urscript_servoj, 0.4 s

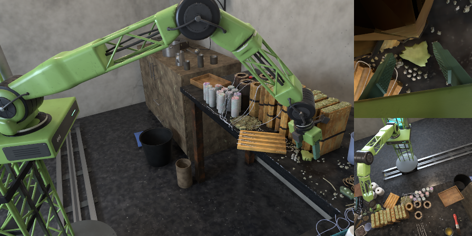R joints 8 67 72 21 25 -43, 1121 -106 875, 32 11 -94, 31 -95 0, 74. Torso joints 809. Base. Camera 583 -879 1524, 4 87 -49, 99 -9 -8
servoj([0.1329, 1.1679, 1.2522, 0.3619, 0.4305, -0.7589])
rq_move(74)
set_torso([0.809])
set_base([0.000, 0.000, 0.0000])

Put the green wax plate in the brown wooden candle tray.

servoj([0.1317, 1.1806, 1.2450, 0.3678, 0.4225, -0.7644])
set_base([0.000, 0.000, 0.0006])
